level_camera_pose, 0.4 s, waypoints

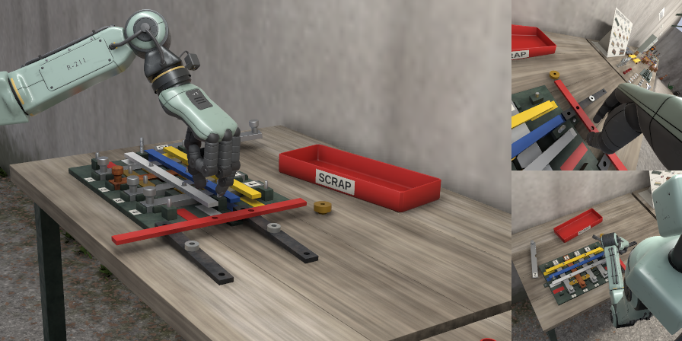R -70 432 1317, -3 100 4, 79 4 -61, 11, tips 19 35 149, 21 77 150, 8 52 89, -13 48 80. Base. Camera 501, 0 30 95, 100 -1 0
R483608579497600504579504439011t500500500i500500500m500500500r500500500 B500500500

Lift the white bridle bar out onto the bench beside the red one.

R481606586499600504597502478011i500499500m499500500
